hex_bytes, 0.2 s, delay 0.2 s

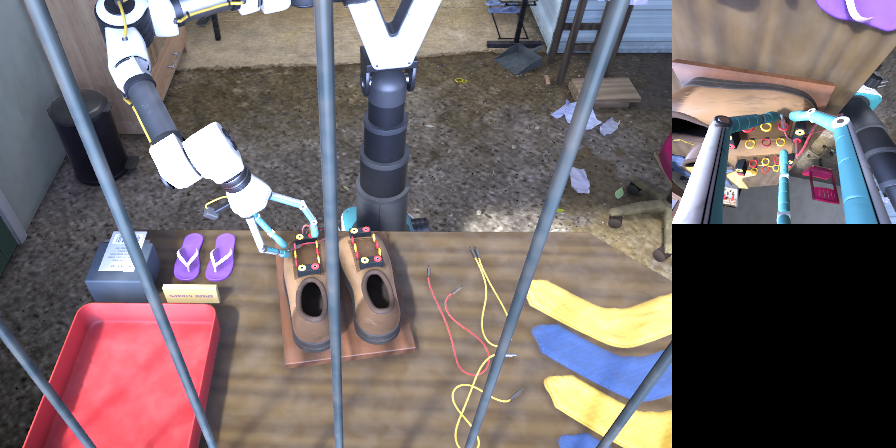R -119 932 830, 39 92 2, 23 -12 97, 48, tips 0 -16 200, 14 8 200, -52 30 200. Base. Camera 1835, -1 72 69, 100 2 0

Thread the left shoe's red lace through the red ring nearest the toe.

7E180481B7747C6713B8D800800800800800800800800800800800800
